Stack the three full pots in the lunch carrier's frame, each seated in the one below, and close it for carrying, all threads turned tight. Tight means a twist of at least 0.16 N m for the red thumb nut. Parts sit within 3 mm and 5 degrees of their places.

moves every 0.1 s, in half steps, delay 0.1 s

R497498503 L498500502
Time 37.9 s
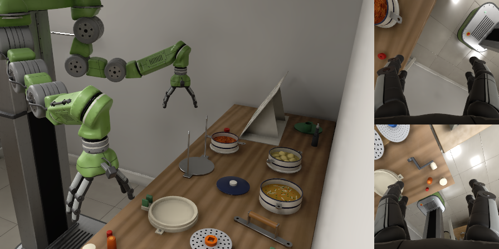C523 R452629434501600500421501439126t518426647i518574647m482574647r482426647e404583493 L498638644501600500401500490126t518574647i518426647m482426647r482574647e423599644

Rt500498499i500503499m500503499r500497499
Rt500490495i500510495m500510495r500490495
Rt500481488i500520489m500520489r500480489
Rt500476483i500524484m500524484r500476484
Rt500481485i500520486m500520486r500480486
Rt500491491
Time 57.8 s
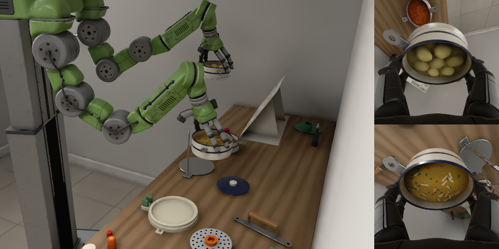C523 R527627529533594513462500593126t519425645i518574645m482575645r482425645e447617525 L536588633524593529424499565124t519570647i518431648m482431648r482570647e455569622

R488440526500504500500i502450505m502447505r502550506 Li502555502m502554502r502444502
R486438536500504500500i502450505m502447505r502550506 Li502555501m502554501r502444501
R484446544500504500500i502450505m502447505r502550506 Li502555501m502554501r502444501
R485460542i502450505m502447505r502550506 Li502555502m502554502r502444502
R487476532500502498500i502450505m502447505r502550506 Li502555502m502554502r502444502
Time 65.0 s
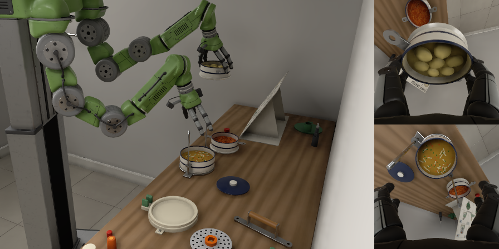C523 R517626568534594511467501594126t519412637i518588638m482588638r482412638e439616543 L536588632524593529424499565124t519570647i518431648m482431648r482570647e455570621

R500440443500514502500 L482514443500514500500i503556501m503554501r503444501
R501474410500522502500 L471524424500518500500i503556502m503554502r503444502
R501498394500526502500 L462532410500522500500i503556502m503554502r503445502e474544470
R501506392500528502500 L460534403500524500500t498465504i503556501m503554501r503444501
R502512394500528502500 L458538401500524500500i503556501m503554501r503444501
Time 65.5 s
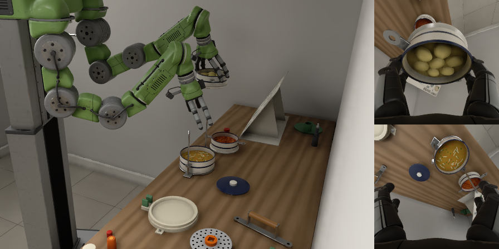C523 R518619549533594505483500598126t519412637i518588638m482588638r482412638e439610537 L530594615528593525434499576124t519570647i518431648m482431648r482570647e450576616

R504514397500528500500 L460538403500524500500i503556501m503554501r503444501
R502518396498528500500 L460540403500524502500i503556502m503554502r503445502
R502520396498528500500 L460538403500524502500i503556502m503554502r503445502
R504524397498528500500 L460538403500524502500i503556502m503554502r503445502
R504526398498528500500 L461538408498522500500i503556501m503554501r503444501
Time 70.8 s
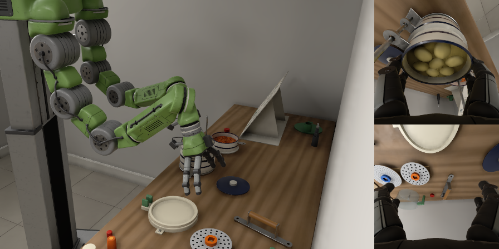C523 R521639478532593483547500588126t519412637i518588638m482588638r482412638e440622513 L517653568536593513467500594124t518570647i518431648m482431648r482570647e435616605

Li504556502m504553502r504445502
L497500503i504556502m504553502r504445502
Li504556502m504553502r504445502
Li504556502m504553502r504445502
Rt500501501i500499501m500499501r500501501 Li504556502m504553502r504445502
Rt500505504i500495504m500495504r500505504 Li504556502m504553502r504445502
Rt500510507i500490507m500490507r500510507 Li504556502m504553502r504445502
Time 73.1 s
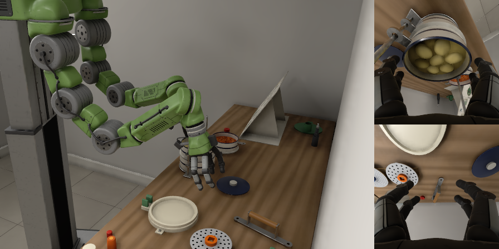C523 R528644493534593486538500593077t519449647i518542644m482542644r482459643e441624518 L517648568535593513467500594126t518585640i518416641m482417641r482583641e435613604

R541536593500480500500t500509497i500488486m500488486r500512487 L500394502e517444485
R539536594500480500500t500509494i500490490m500490490r500504493e506500518 L498388502t500499500e519438486
R541536595500478498500t500509491i500496495m500496495r500503497e518502530 L503390513e523438491
R541536595500478498500t500510488i500498499m500498499e520502529 L512402529e523440499
R540534590500480498500t500510493i500497499m500497499r500501499e522496529 L527432557
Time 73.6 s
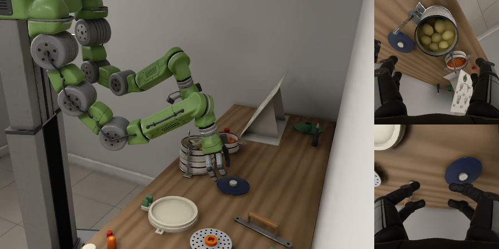C523 R539655517535593493520500598050t519464637i518530631m482530631r482470631e445624526 L518621571536593512467500595126t518583641i518417641m482416641r482583641e440599602

R538532588500480498500t500509500i500489496m500489496r500510496e521490527 L541466583500498500500
R529528572500484498500t500496503i500499500m500499500r500501500e516490522 L548496600500498502500
R522518550500488498500t500499497i500503501m500503501 L549502605
R511508527t500500494 L546516600500498500500
R502502511t500502496i500499499m500499499r500503499 L542534591
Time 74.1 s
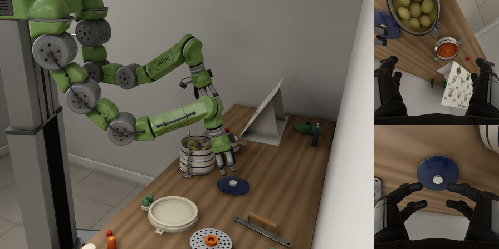C523 R547661533536593497508500600043t519469633i518528630m482528630r482472631e449622531 L531618594534593512466500594126t518583641i518417641m482416641r482583641e446597611

R499498504t500507498i500487495m500487495r500513495 L535560575502498500500
R498498500t500501499i500501500m500501500r500499500 L525582556
R498498500t500502499i500503502m500503502r500497502 L515598536500498500500
Rt500498500i500508503m500508503r500492503 L506602520
L500586508
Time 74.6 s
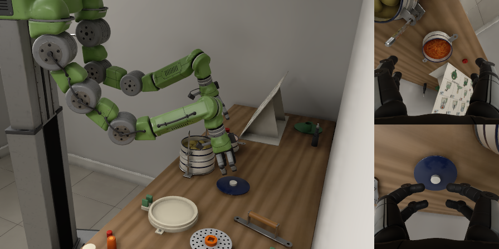C523 R547661533536593497508500600039t519472631i518527630m482527630r482473631e449622532 L537640608533593513465500594126t518583641i518417641m482416641r482583641e446608617

L497562503
L498532500
L498514500
L498502500
hold
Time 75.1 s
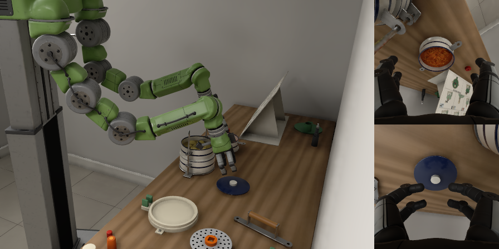C523 R547661533537593497508500600042t519471631i518529631m482529631r482471631e449622532 L537649608534593513465500594126t518583641i518417641m482416641r482583641e444613618

hold
hold
hold
R498498500
R498498498
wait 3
R508510500 L507508504t500497502i500503502m500503502r500497502
R519524498 L517520508500498500500t500493503i500510504m500511505r500490504
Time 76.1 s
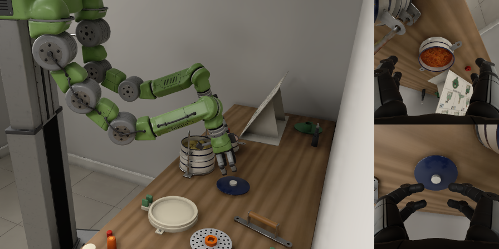C523 R547661533537593497508500600042t519471631i518529631m482529631r482471631e449622531 L537649608534593513465500594126t518583641i518417641m482416641r482583641e444613618

R530538494500498498500 L530532513t500499501i500501501m500502501r500499501
R534544493 L537542516t500495502i500508504m500510504r500492504
R528544496 L539546517t500485505i500523507m500524507r500477507
R517538498 L534544513t500499500i500501501m500501501r500498501
R506530499 L525540509t500504499i500494498m500492497r500506498
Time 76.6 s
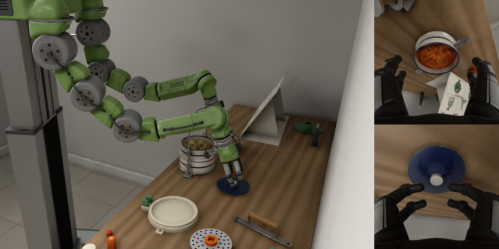C523 R554671532537593498507500600042t519471631i518529631m482529631r482471631e454619531 L545658611533593514464499593126t518575645i518428646m482429646r482572646e450613618

R500520498 L515538507t500510497i500485495m500484494r500515495
R498510500 L507532506
R498504500 L503524503i500496498r500504498
L502514502
R498502500
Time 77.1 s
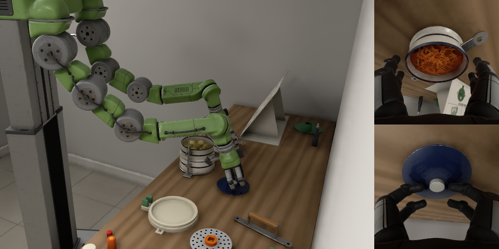C523 R555676531537593498507500600042t519471631i518529630m482529631r482471631e455618531 L550668613533593513464499593126t518580643i518420643m482420643r482580643e453614619

hold
L498500500
hold
Rt499500500
hold
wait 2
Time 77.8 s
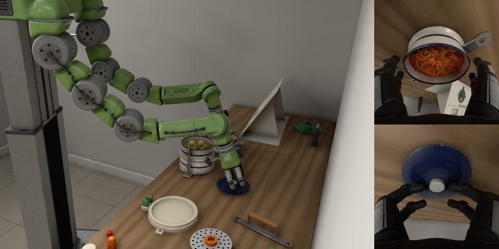C523 R556676532537593498507500600042t518471630i518529630m482529631r482471631e455618531 L550668613533593513464499593126t518580643i518419643m482420643r482581643e453614619

hold
Ri500501501 L498498498
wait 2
L498500502500498500500
Rt501505500i500496501m500495500r500505500
hold
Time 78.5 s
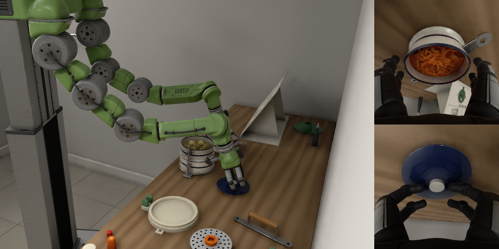C523 R556676532537593498507500600041t518472631i518528630m482528631r482472631e455618531 L550668613533593514463499593126t518580643i518419643m482420643r482581643e453614619

Ri500495500m500495500r500505500 L498498500
Rt500503500i500495500m500495500r500505500
Ri500495500m500495500r500505500
Rt500502500i500495500m500495500r500505500
Rt500502500i500496501m500495500r500505500
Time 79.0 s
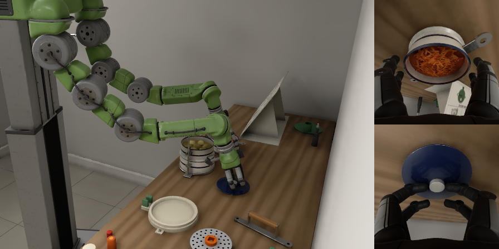C523 R556676531537593498507500600028t518478630i518522630m482520631r482480631e455618531 L550668613533593514463499593126t518580643i518419643m482420643r482581643e453614619

Rt500503500i500501500m500495500r500505500
Rt500504500m500495500r500505500
Rt500504500m500495500r500505500
Rt500499501i500501501m500495500r500505500
Rm500495500r500505500
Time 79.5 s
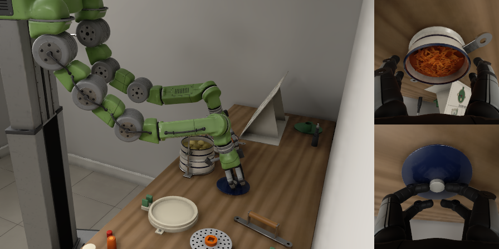C523 R556676531537593498507500600025t519481630i518522630m482513631r482487631e455618531 L550668613533593514463499593126t518580643i518419643m482420643r482581643e453614619

Rm500495500r500505500
Rm500495500r500505500
Rt500499500m500495500r500505500
Rt500501500m500497500r500502500
Rt500505499i500494498m500495497r500505497
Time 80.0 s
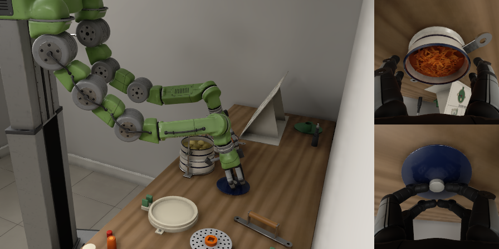C523 R556676531537593498507500600026t519480630i518522630m482507631r482493631e455618531 L550668613533593514463499593126t518580643i518419643m482420643r482581643e453614619

Rt500510497i500487495m500490493r500511493
Rt500512494i500483492m500486489r500515489
Rt500511495m500487491r500513491
Rt500511495m500486491r500514491
Ri500483493
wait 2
R498484502 Lt500494503i500506503m500503502r500495503
R496466501500502500500 L498500500
R482442496500508500500t500510495i500485493m500489494r500512493 L498500500t500495503m500504502r500495503
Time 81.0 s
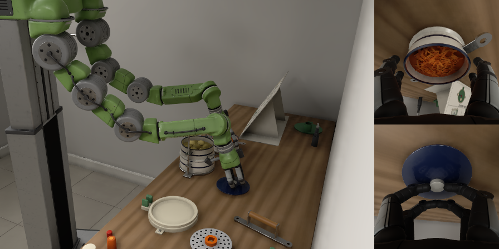C523 R555674531537593498507500600021t519483631i518520631m482505629r482495629e455618531 L550668613533593514463499593126t518577645i518422644m482421644r482579644e453614619

R457432491500514500500t500506497i500490496m500493497r500507497 Li500504502m500504503r500494502
R428440484500524500500t500507496i500488494m500491495r500509495 Li500504501m500504502r500494501
R406452480500534500500t500509495i500487493m500490494r500510493 Lt500498500i500504501m500504502
R394460477500538502500t500510495i500485493m500488493r500512492 Lt500496500i500506500m500506500r500495500
R392462477500540502500t500511494i500484492m500487492r500513491 Lt500496500i500505500m500505500r500495500
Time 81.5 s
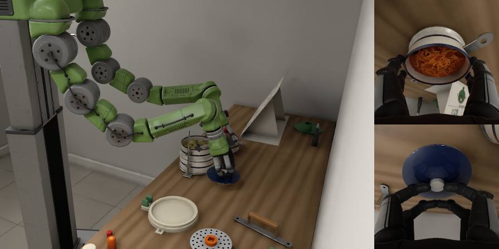C523 R540660528536593490527499596021t519483631i518520631m482506629r482495630e441626531 L550668613533593514463499593126t518573647i518429647m482427647r482570647e453614619

R394464477500540502500i500483491m500486491r500514491 Lt500496500i500505500m500504500r500495500
R395464475500540502500 Lt500496500i500505500m500505500r500495500
R395462475500540502500 Li500505500m500505500r500501500
R395464475500540502500 Lt500497500i500499500m500505500
R397464476500538502500 Lt500501500i500502501m500501500r500497501
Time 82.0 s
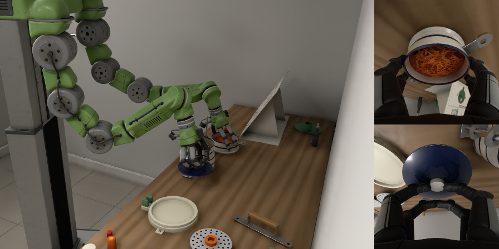C523 R515652522532593480555499584021t519483631i518520631m482505629r482495630e428631531 L550668613533593514463500593118t518567647i518434646m482434647r482567646e453614619

R405466477500536502500 L498498502t500487503i500522503m500519503r500476503
R428474484500528502500 Lt500472504i500543501m500540502r500456501
R451484489499518504500 L498496502t500462501i500556495m500555496r500444496
R475492494499510504500 L498484500i500556495m500554496r500445496
R488496497 L498466500
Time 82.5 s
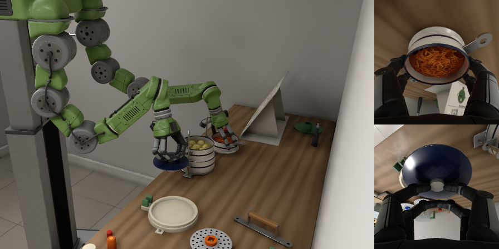C523 R494644517524593472575500566021t519483631i518520631m482505629r482495630e415630530 L550668613533593514463499593113t519564648i518436647m482437647r482564647e453614619

L498440498500504498500
L497420497500510498500m500554496
L491412494500522500500
Re504502501 L488412491500532500500e497470505
L486414489500538500500
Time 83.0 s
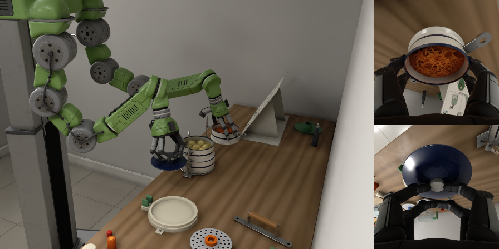C523 R493644517523593472576501565021t519483631i518520631m482505629r482495630e415630530 L549652612535593510474499597113t519564648i518436647m482437647r482563647e453609619

L486416487500538500500
L486416487500538500500
Re490486500 L488414487500540500500
L486414489500540500500
L486416489500538500500
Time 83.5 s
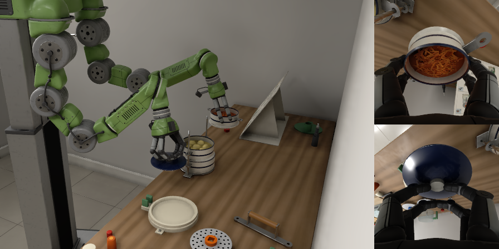C523 R493644517523593472576501565021t519483631i518520631m482505629r482495630e415630530 L547633609536593499505500600113t519564648i518436647m482437647r482563647e453603620

L483420484500538500500
L480428479500538500500
L475438474500538500500
L472448469500538500500
L465458462500538502500
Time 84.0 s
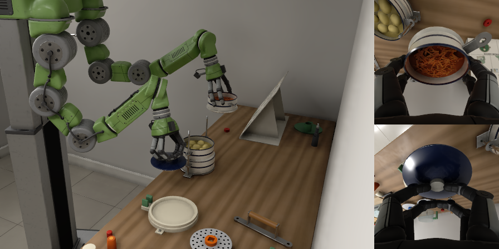C523 R493644517523593472576501565021t519483631i518520631m482505629r482495630e415629530 L542615604534593486539499592113t519564648i518436647m482437647r482563647e454594621

Re492490500 L460466457500538500500
Re492490500 L453478451500538500500
L448488446500538500500
L447494441500540500500
L448498440500540500500
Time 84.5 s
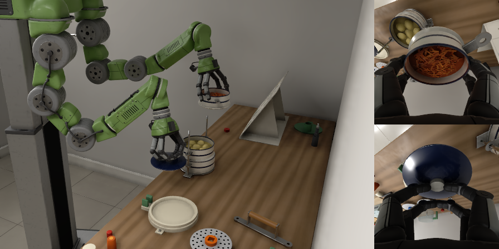C523 R493644517523593472576501565021t519483631i518520631m482505629r482495630e414628530 L532608591527593476568499574113t519564648i518436647m482437647r482563647e450590619

L447506441500538502500
L447512441500538502500
L452518447500536500500
L457520454500532500500
L466518466500524500500
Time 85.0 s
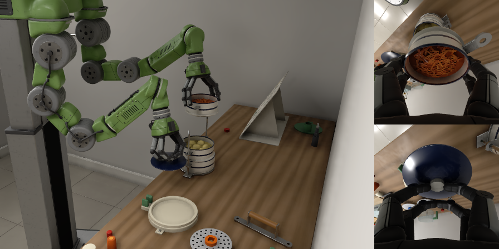C523 R493644517523593472576501565021t519483631i518520631m482505629r482495630e414628530 L518611575516593468590499543113t519564648i518436647m482437647r482563647e443592615

L478510479500516500500
L488504489498510500500
hold
L496498501
hold
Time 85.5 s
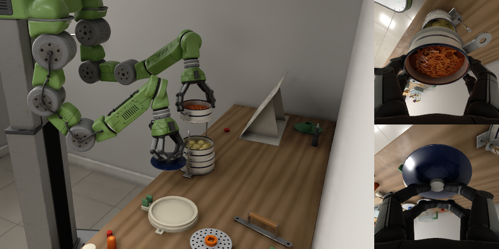C523 R493644517523593472576501565021t519483631i518520631m482505629r482495630e414628530 L514614570513593466594499533113t519564648i518436647m482437647r482563647e442593614

hold
L498496502
L498498502t499465501i501556495m501554496r501446496
L502508498i501556495m501554496r501446496
L507522495502500500500i501556495m501554496r501446496
L512534492i501556495m501554496r501446496
L512542492502498500500i501556495m501554496r501446496
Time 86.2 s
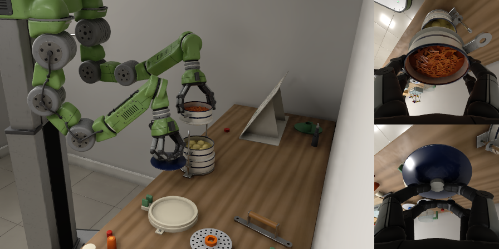C523 R493644517523593472576501565021t519483631i518520631m482505629r482495630e414628530 L515618570513594467594499533113t519564648i518436647m482437647r482563647e443595614

L507542495i501556495m501554496r501446496
L502538498i501556495m501554496r501446496
L500530500i501556495m501555496r501446496
L496522501i501556495m501555496r501446496
L496516501i501556495m501555496r501446496
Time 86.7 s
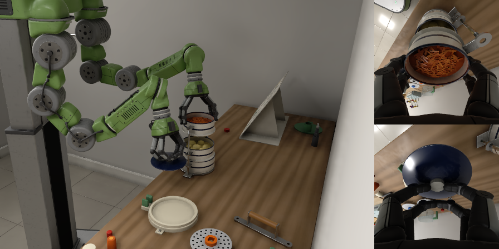C523 R493644517523593472576501565021t519483631i518520631m482505629r482495630e414628530 L517628568512594468594499534113t519564648i518436647m482437647r482563647e443600613

L498514502i501556495m502555496r501446496
L498508502i502556495m502555496r502446496
L498500502i502556495m502555496r502446496
Li502556495m502555496r502446496
Li502556495m502555496r502446496
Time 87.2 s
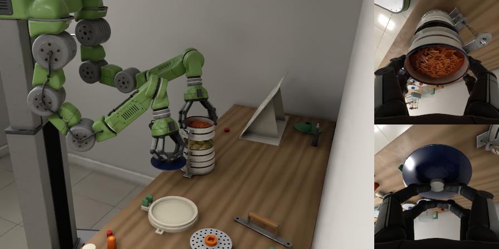C523 R493644517523593472576501565021t519483631i518520631m482505629r482495630e414628530 L517631568512594467594499534113t519564648i518436647m482437647r482563647e442602614

L498498502i502556495m502555496r502446496
L498512502i502556495m502555496r502446496
L498526502i502556495m502555496r502446496
L498538502i502556495m502555496r502446496
L498540502i502556495m502555496r502446496
L498532502i502556495m502555496r502446496
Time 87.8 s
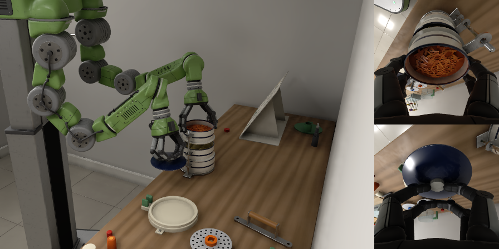C523 R493644517523593472576501565021t519483631i518520631m482505629r482495630e414628530 L517638568512594468594499534113t519564648i518436647m482437647r482563647e441605614

L496520501i502556495m502555496r502446496
L496508501i502556495m502555496r502446496
Li502556495m502555496r502446496
Li502556495m502555496r502446496
Li502556495m502555496r502446496
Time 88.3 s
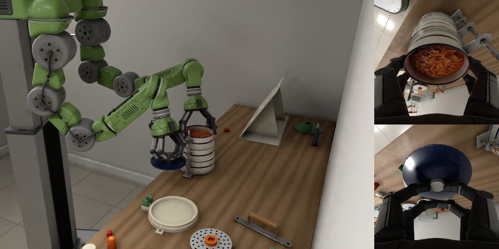C523 R493644517523593472576501565021t519483631i518520631m482505629r482495630e414628530 L517641568513594467594499534113t519565647i518436647m482437647r482564647e440607614

Ri501483491 L498502500t499474502i502543500m502542500r502459500
Ri501483491 Lt500491501i501515502m501514502r501486502
Ri501483491 L498500502t500501500i500499500m500499500r500501500
Ri501483491 Lt500501500i500499500m500499500
Ri501483491 Lt500501501i500498501m500499501r500501501
Ri501483491 Lt500501501i500498501m500499501r500501501
R498494502i501483491 L498496500t500505500i500495501m500495501r500505501
R501480506500498500500i501483491 L498482500t500511497i500490498m500488498r500510498
R505462513500494498500i501483491 L498460500m500489497r500510497
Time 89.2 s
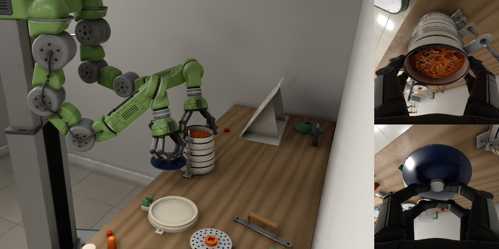C523 R493644517523593472576501565021t519483631i518520631m482505629r482495630e415628530 L517641568512594468594499534125t519570647i518429647m482430647r482570647e441606614

R509438523500490500500i501483491 L498430502m500494498
R514418532500486500500i501483491 L497410503m500498499
R520410541500484500500i501483491 L497406522502500498500i500499499m500500499
R524414550500482500500i501483491 L495424544507498497500
R533424564500480498500i502483491 L493468572511496494500
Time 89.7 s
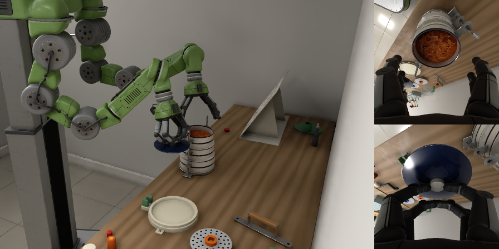C523 R497626524526593474569501573021t519483631i518520631m482505629r482495630e420611532 L517622571514594468594498534126t519579645i518422645m482423645r482578644e443597614

R540442578500480498500i502483491 L490510594514496493500
R546464588500482498500i502483491 L489534606516496491500
R550482593500482498500i502483491 L489538606518494492500e463532531
R550496593500482498500i502483491e537474535 L489538606518494492500e481524514
R548506590500482498500i502483491e534476534 L490536604517494489500e463532527
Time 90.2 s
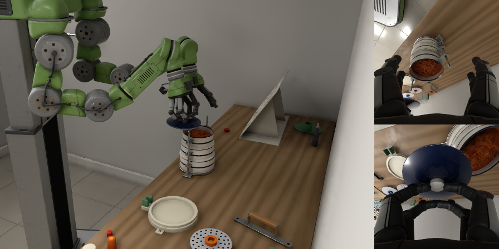C523 R508616543530593478557501582021t519483631i518520631m482505629r482495630e430603538 L515625593521596480592488537126t519579645i518422644m482422644r482578644e435601621

R547514586503482497500i502483491e536490534 L488534604517496489500e456524525
R542526579502484498500i502483491e539512535 L486540603516496491500e475512513
R532520560501488496500i502483491 L490534604516494493500
R520516539501492496500i502483491 L490536604513494495500
R510510519i502483491 L490534604511496498500
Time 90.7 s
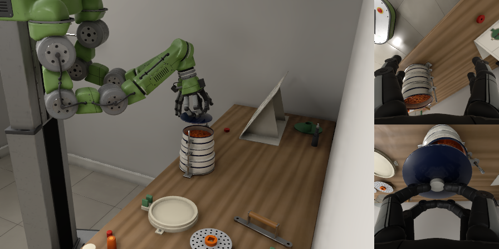C523 R520621565533593482544501590021t519483631i518520631m482505629r482495630e439601548 L513636624529595495588475539126t519579645i518422644m482422644r482578644e424608628

R503504505502498498500i502483491 L488534602509496504500
Ri502483491 L490534602507496508500
R498498498i502483491 L492536603504496509500
Ri502483491 L492534605502498511500
Ri502483491 L492534605501498515500
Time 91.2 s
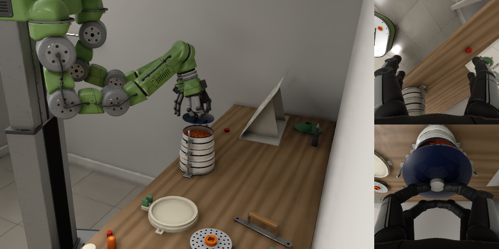C523 R521622566534593484543500590021t519483631i518520631m482505629r482495630e439602548 L511645651525597501589477540126t519579645i518422644m482422644r482578644e426609634

Ri502483491 L492534605501496516500
Ri502483491 L492534605501496516500
Ri502483491 L492532605501498515500
Ri502483491 L490532602501498515500
Ri502483491 L491532600501496515500
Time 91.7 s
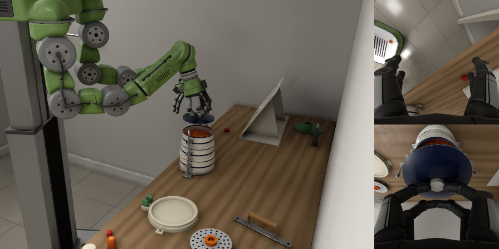C523 R521622567534593484543500590021t519483631i518520631m482505629r482495630e439602548 L509655679510599500590491542126t519579645i518422644m482422644r482578644e436606645

Ri502483491 L492530592501496515500
Ri502483491 L495522571502498511500
Ri502483491 L497512544503500507500
Ri502483491 L497504522
Ri502483491 L496500507502500500500
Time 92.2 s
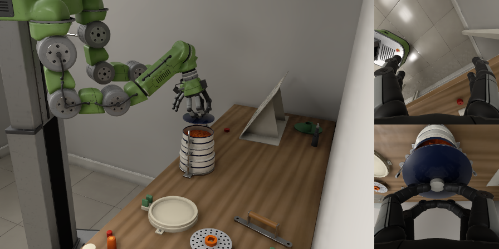C523 R521622567534593483543500590021t519483631i518520631m482505629r482495630e439602548 L508661698500600500590500544126t519579645i518422644m482422644r482578644e444603655

Ri502483491
Ri502483491
Ri502483491
Ri502483491
Ri502483491
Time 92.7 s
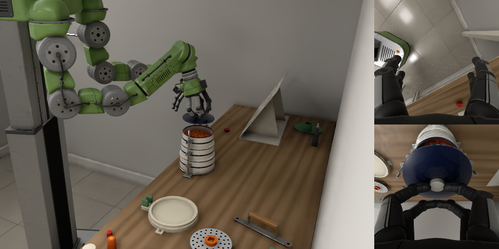C523 R521622566534593484543500590021t519483631i518520631m482505629r482495630e439602548 L508661699500600500590500544126t519579645i518422644m482422644r482578644e444603655

Ri502483491 L498496498
Ri502483491
R497498495i502483491 L499494496
Ri502483491
R497498497i502483491
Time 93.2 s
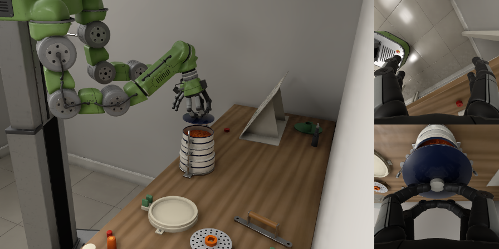C523 R521622566534593484543500590021t519483631i518520631m482505629r482495630e439602548 L508661698500600500590500544126t519579645i518422644m482422644r482578644e444603655

Ri502483491
Ri502483491
R498506498i502483491 Lt500491502i500506502m500504502r500495502
R499522496i502483491 Lt500486502i500511502m500510502r500489502
R499536494i502483491 Li500511502m500510502r500489502
R499542496500500500500i502483491 Li500511501m500510501r500490501
R498538498i502483491 Lt500497500i500512500m500511500r500489500
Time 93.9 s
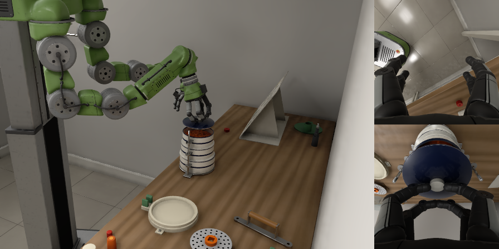C523 R521629566534593483543501590021t519483631i518520631m482505629r482495630e438607547 L508661699500600500590500544115t519565647i518434647m482433647r482566647e444603655

R498530498i502483491 Lt500494500i500512500m500512500r500488500
R496524499i502483491 Lt500494500i500511500m500512500r500488500
R497520497i502483491 Lt500493500i500512500m500512500r500488500
R497514497i502483491 Lt500493500i500512500m500512500r500488500
R498506498i502483491 Lt500492500i500512500m500512500r500488500
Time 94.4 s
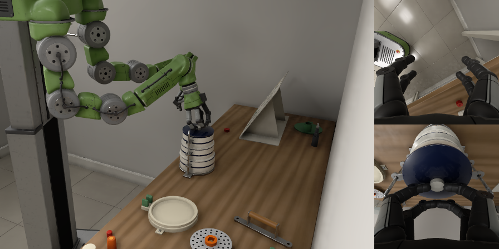C523 R521636566534593483543501590021t519483631i518520631m482505629r482495630e437611547 L508661699500600500590500544087t519556647i518452647m482451647r482548647e444603655

Ri502483491 Lt500492500i500512500m500512500r500488500
Ri502483491 Lt500491500i500512500m500512500r500488500
Ri502483491 Lt500491500i500512500m500512500r500488500
Ri502483492 Lt500491500i500511500m500512500r500489500
Ri502483492 Lt500490500i500505500m500505500r500495500
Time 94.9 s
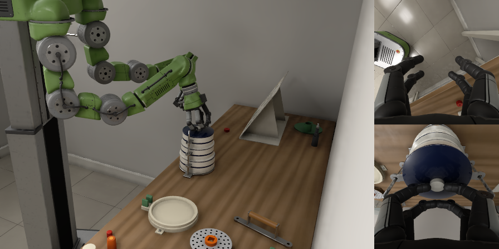C523 R521636566534593483543501590021t519483631i518520631m482505629r482495630e437611547 L508661699500600500590500544057t519542647i518469647m482468647r482531647e444603655

Ri502483491 L497500497t500488500i500504500m500505500r500495500
Ri503483491 Lt500488500
Ri503483491 Lt500497500i500508499m500507499r500493499
Ri503483492 Lt500488497i500521494m500521494r500479494
Ri503483492 L498498500t500497499i500503499m500503499r500497499
